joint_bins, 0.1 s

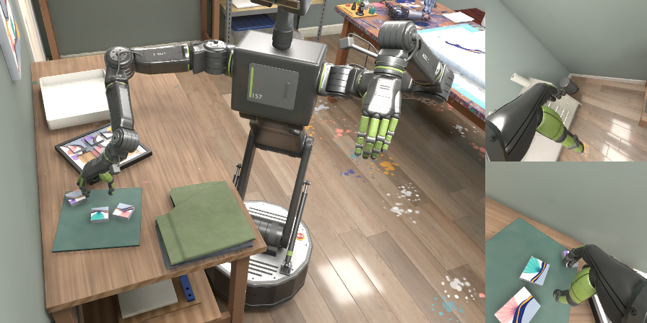R joints 93 61 -113 95 -127 81 -67, 503 -441 867, 0 1 -100, 36 -93 -1, 57, tips 15 11 124, 24 82 126, 7 83 126, -10 40 66, -21 39 59. L joints 129 50 -84 82 90 -98 32, 499 298 1294, 0 0 -100, -100 0 0, 96, tips 15 12 123, 21 -106 124, 4 -106 125, -13 -107 122, -28 -104 102. Torso joints 407. Base. Camera 1339 241 1871, -74 -19 -65, -30 95 6

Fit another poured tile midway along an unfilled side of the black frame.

127 121 128 119 130 122 123 151 128 128 128 128 128 128 128 128 128 128 128 128 128 128 128 128 128 128 128 128 128 128 255 128 128 128 128 128 128 128 128 128 128 128 128 128 128 128 128 128 128 128
